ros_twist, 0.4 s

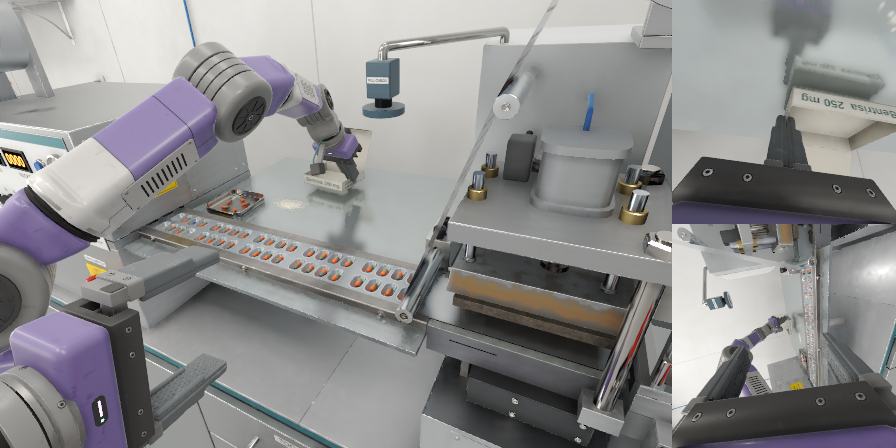R 269 237 186, -9 97 -24, 3 -24 -97, 94. L 79 858 48, 7 53 -85, -99 12 0, 0. Camera 506 85 405, -46 74 -49, 87 50 -7

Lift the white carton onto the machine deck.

right_twist: {linear: {x: 0.000, y: 0.000, z: 0.000}, angular: {x: 0.00, y: 0.00, z: 0.00}}
right_gripper: {position: 0.094}
left_twist: {linear: {x: -0.005, y: 0.007, z: -0.042}, angular: {x: -0.01, y: 0.00, z: 0.00}}
left_gripper: {position: 0.000}
